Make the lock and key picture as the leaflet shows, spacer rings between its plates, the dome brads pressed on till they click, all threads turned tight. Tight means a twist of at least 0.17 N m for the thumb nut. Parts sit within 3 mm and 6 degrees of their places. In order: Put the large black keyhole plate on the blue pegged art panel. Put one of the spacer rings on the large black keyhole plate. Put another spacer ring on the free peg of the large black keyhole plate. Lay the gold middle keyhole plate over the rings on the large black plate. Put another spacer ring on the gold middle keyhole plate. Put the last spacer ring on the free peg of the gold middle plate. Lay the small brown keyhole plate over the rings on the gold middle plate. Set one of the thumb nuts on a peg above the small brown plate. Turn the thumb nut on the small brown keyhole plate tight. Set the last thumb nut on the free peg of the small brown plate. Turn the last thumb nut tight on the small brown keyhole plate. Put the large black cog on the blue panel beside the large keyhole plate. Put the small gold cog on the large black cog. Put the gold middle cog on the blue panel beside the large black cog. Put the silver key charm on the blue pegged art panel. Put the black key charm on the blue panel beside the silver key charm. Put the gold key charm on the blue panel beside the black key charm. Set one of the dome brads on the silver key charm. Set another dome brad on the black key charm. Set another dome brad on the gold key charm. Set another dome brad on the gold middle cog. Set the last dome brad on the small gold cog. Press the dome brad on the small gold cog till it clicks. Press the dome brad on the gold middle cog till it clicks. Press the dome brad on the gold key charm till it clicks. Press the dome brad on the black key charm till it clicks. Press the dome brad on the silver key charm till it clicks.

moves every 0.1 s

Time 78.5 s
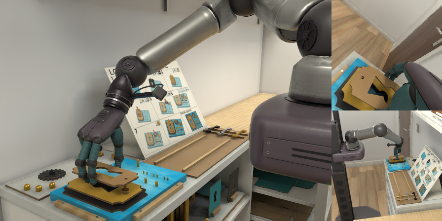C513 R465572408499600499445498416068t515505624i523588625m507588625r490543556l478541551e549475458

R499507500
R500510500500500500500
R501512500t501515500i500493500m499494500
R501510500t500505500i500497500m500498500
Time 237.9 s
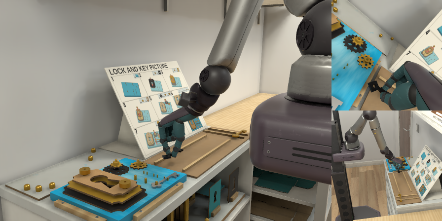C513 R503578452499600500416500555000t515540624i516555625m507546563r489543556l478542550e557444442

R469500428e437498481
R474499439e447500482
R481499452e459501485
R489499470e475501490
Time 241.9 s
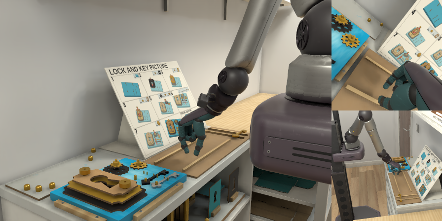C513 R517579461502600502421500561007t515531625i515562626m506543574r490540566l479539560e573445443

R551500563500498501500
R551500564500498501500
R550500564500498500500
R550500564500498500500
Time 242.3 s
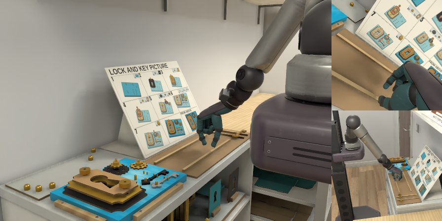C513 R534579483501600501419500558007t515531625i515562626m506543574r490540566l479539560e599455443

R550500564500498500500
R551500563
R551500563500499501500e545556492
R549500561500498501500
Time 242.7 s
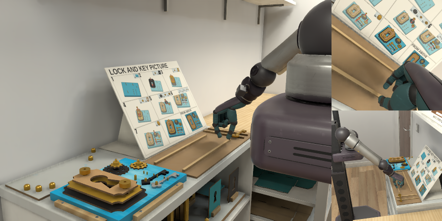C513 R550580503501600501418500557007t515531625i515562626m506543574r490540566l479539560e619472439

R546500558
R538500548
R529500536500499500500
R517500522
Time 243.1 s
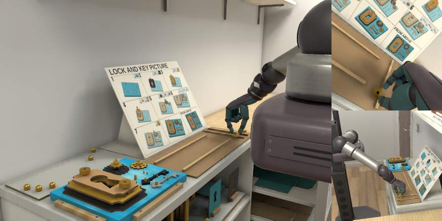C513 R562580519500600500417500555007t515531625i515562626m506543574r490540566l479539560e624485440

R508499511
R503499504500500500500
hold
hold
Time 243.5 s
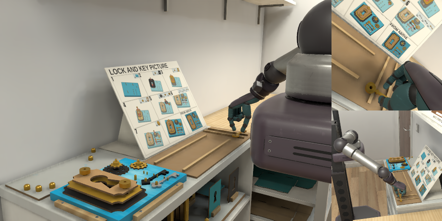C513 R565580523500600500416500555007t515531625i515562626m506543574r490540566l479539560e624487441

hold
R500504499
R501508499
R501510499
R501510499t500507500i500495500
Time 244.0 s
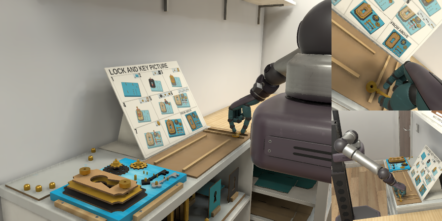C513 R565581523500600500417500555007t515531625i515562626m506543574r490540566l479539560e624488441

R500507499
R500505499t500506500i501494500
Rt500506500i501494500
Rt500506500i501494500
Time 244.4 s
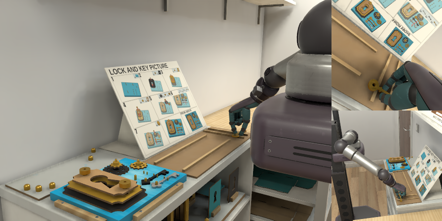C513 R565584523500600500417500555000t515538625i516557626m506543574r490540566l479539560e624490441

Rt500502499i500497499
Rt501506497i501493497m500500499r500500499l500501499
Rt501511495i502489495m500500497r500500497l501500497
Rt502515495l501501497
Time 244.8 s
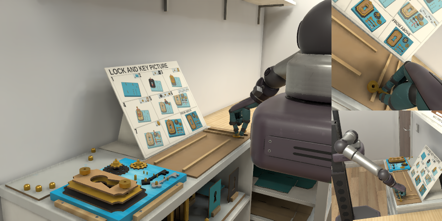C513 R565584523500600500417500555000t515537625i516553626m506543573r490540565l479539558e624490441

R500498499m500500497r500500497
R499493499t502512496i502490496m500500497r500500497l501500498
R499488498t501510496i502488495m500500497l500500498
R495484494m500500497r500500497l500500498
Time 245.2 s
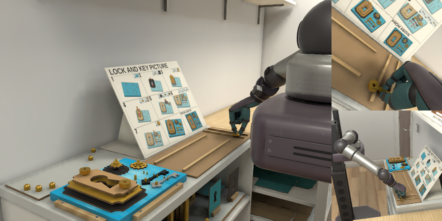C513 R565583523500600500417500555000t515540624i517556626m506543569r490540562l479539556e624489441

R490484487
R478487473m500500497r500501497l500501498
R466492460
R456495448t502511496i501489496m500500497r500501498l500501498
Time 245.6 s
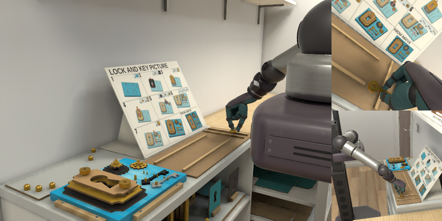C513 R560579517500600500417500555000t515540624i517555625m506544566r490541558l479540553e623481439

R450497441
R447497438m500501498r500501498l500501499
R446497436
R446498435
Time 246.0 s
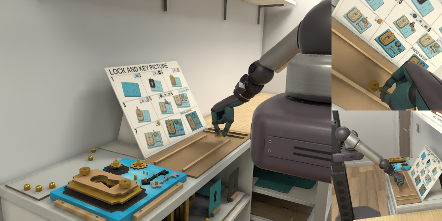C513 R546578501500600500417500555000t515540624i516555625m506544564r490541557l478541552e615467440

R446498435m500501499r499501499l500500499
R446497435
R446497436
R446497436
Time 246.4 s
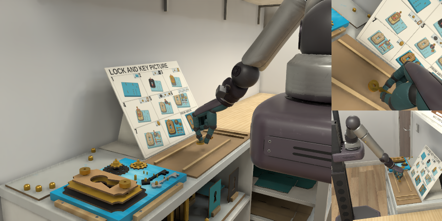C513 R526577479500600500417500555000t515540624i516555625m506546563r489542556l478542551e594452443

R447497436
R447497436
R447497436
R447497436
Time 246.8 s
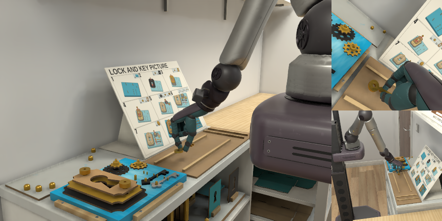C513 R511577461500600500417500555000t515540624i516555625m506546563r489542556l478542551e566443442

R447497436t503510497r500501500
R448498437
R451499440
R459502450
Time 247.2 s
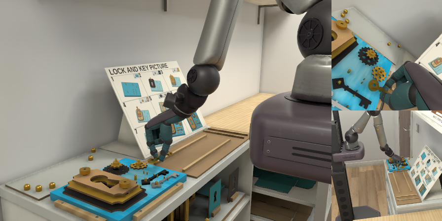C513 R492576440500600500417500555000t516539624i516555625m506546563r490543556l478542551e542440435

R470505462
R483505477
R492503488
hold
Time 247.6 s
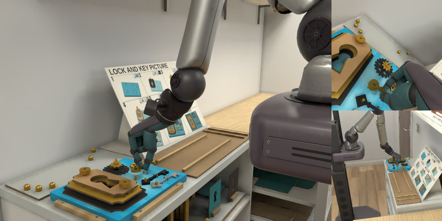C513 R485578431500600500417500555000t516539624i516555625m506546563r490543556l478542551e530442430

hold
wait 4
R501500501
hold
hold
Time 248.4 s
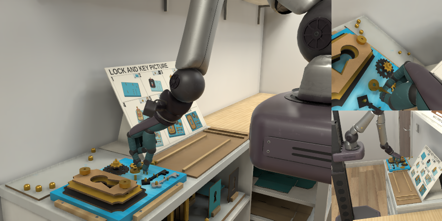C513 R484578430500600500417500555000t516539624i516555625m506546563r490543556l478542551e530442430

hold
R501499500
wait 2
R501502499501503499500
R502505498502504499500
R502507498502504499500
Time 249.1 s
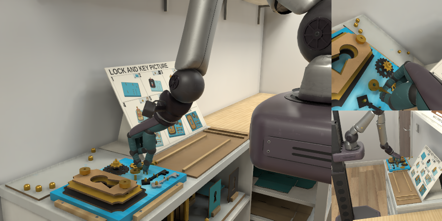C513 R484578430501600501418500557000t516539624i516555625m506546563r490543556l478542551e529442429

R502507499
R502505500501501499500
R501505500t501508498i502491497
Rt500503499i500497499
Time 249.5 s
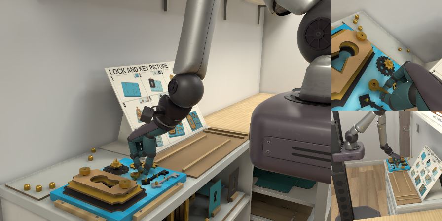C513 R485581430502600502419500558000t516539624i516555625m506546563r490543556l478542551e526444429

R501503500t500499500i500501500
R501501500t500497500i499503500
R501500500t500495500i499506500
R501493500
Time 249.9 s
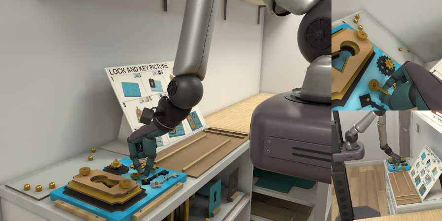C513 R485581430502600502419500558000t515537624i516556625m506546563r490543556l478542551e526444429

R501485500
R501478500m500500502r500499502l500499501
R501476499t500499500m500499503r500498504l500499503
R501482499m500498507r501497505l501498506
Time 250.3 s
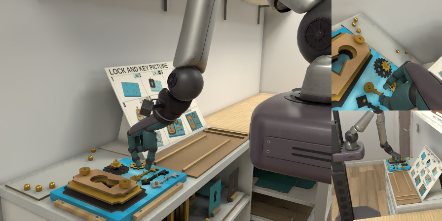C513 R485576430502600502419500558005t515533624i515562625m506545564r490542558l478541552e528439425

Rm500499504r500499506
Rm500500507l501500502
Rm500500505r500500504l500500502
Rm500500505r500500502
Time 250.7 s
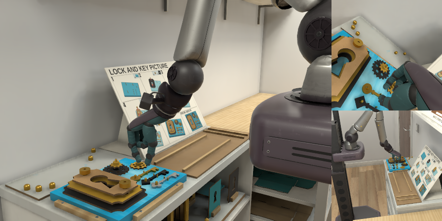C513 R485573430502600502419500558005t515533624i515562625m506544572r490541564l478540556e530437423

Rr500500502
Rt500499500r500500501l501500501
Rt500495501i500506501
Rt500482503i499521503
Rt500467501i499535500l500500501
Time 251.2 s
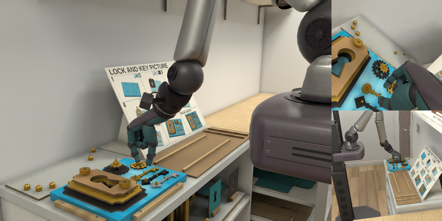C513 R485573430502600502419500558015t515526626i515570627m506544574r490540566l479539558e530437423

Rt500463498i500535497
Rt500473496i501523496
hold
hold
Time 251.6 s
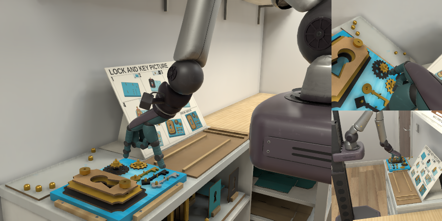C513 R485573430502600502419500558068t515491624i515604624m506544574r490540566l479539559e530437423

hold
R503497498t500505501i500495501
R505495498t500511501i500488501
R504494499500500501500t500514500i500489500
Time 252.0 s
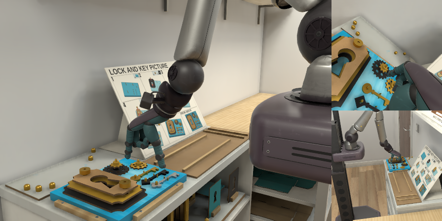C513 R485573430502600502419500558061t515494624i515597626m506544574r490540566l479539559e530436423

R502495502499500501500t500511497i500493498
R496497506t500510491i500491488
R490499510498500501500t501512483i501488482
R485502514498499501500t501510486i501490485
